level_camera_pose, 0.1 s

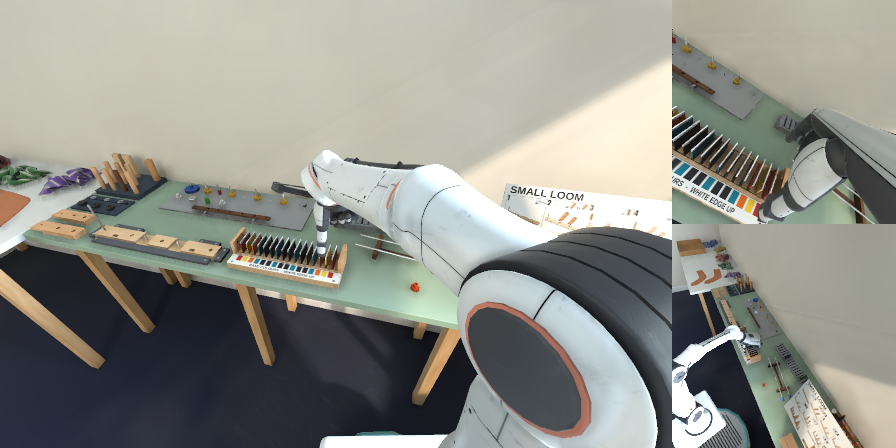R -21 502 588, -7 100 2, 24 0 97, 83, tips 21 -4 178, 21 139 179, 9 62 105, -14 57 94, -30 55 85. Camera 643, 0 62 78, 100 0 0
R495626397493600502524500597083t500500500i500500500m500500500r500500500l500500500

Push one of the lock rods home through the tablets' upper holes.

R495626397493600502524500597099t501488497i500509498m500500499
